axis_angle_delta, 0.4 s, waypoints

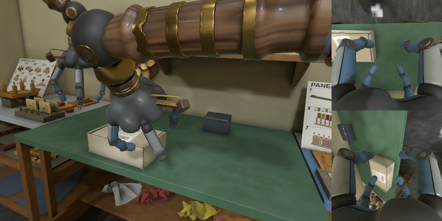R 531 -182 156, 63 -2 -78, -53 72 -44, 100, tips 0 -60 178, 60 0 179, 0 60 179, -60 0 179. L 662 181 188, 0 0 -100, -68 73 0, 99, tips 0 60 179, 60 0 179, 0 -59 179, -59 0 179. Base. Camera 94 -394 360, 89 36 -27, 39 -92 4

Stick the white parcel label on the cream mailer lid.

done
